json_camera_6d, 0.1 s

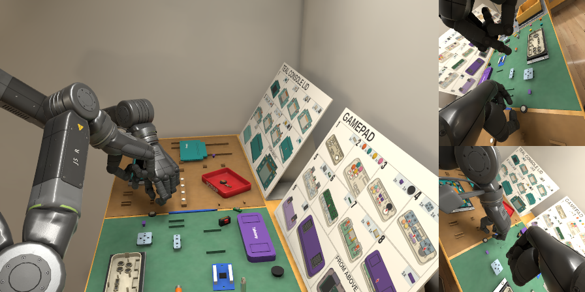R -176 81 827, 1 91 41, 83 -23 51, 0, tips 21 44 80, 17 47 124, 6 43 74, -10 40 66, -22 38 60. L -150 135 950, 1 92 40, -61 -31 73, 4, tips 18 -33 106, 18 -61 108, 6 -43 74, -10 -40 66, -21 -39 60. Base. Camera 538, -1 -91 -41
{"right": {"position": [-0.176, 0.081, 0.827], "rotation": [-0.559, -0.334, 0.759, 0.829, -0.233, 0.508], "gripper": 0.000, "thumb": [0.021, 0.044, 0.080], "index": [0.017, 0.047, 0.124], "middle": [0.006, 0.043, 0.074], "ring": [-0.010, 0.040, 0.066], "little": [-0.022, 0.038, 0.060]}, "left": {"position": [-0.150, 0.135, 0.950], "rotation": [-0.790, 0.253, -0.559, -0.613, -0.311, 0.726], "gripper": 0.004, "thumb": [0.018, -0.033, 0.106], "index": [0.018, -0.061, 0.108], "middle": [0.006, -0.043, 0.074], "ring": [-0.010, -0.040, 0.066], "little": [-0.021, -0.039, 0.060]}, "base": [0.000, 0.000, 0.000]}

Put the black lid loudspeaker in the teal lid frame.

{"right": {"position": [-0.176, 0.081, 0.827], "rotation": [-0.558, -0.332, 0.761, 0.830, -0.232, 0.508], "gripper": 0.000, "thumb": [0.022, 0.045, 0.080], "index": [0.018, 0.047, 0.124], "middle": [0.007, 0.043, 0.074], "ring": [-0.010, 0.040, 0.066], "little": [-0.022, 0.038, 0.060]}, "left": {"position": [-0.153, 0.144, 0.950], "rotation": [-0.801, 0.248, -0.544, -0.598, -0.318, 0.735], "gripper": 0.004, "thumb": [0.018, -0.034, 0.106], "index": [0.018, -0.060, 0.107], "middle": [0.006, -0.044, 0.074], "ring": [-0.010, -0.041, 0.066], "little": [-0.021, -0.039, 0.059]}, "base": [0.000, 0.000, 0.000]}
